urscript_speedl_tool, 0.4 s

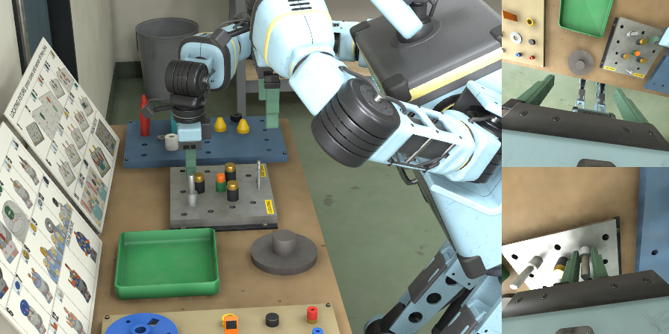R -129 824 1563, 0 100 1, -9 -1 100, 21. L 28 574 1320, 0 100 0, -9 0 100, 110. Base. Camera 855, 0 46 89, 100 0 0

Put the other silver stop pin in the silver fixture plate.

speedl(in_tool([0.000, 0.000, 0.013, 0.00, 0.00, 0.00]), a=5) # right
rq_move(181) # right
speedl(in_tool([0.000, 0.000, 0.000, 0.00, 0.00, 0.00]), a=5) # left
rq_move(0) # left
set_base([0.000, 0.000, 0.000])
